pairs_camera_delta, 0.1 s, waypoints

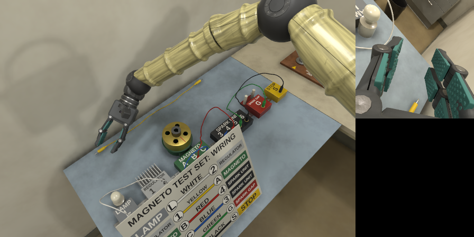R -235 85 815, -45 89 1, -89 -45 -2, 44. Camera 1626, -7 -59 -81

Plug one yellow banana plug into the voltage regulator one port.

position x=-31 y=+0 z=+28 rotation rx=-9.7 ry=+17.3 rz=+14.4
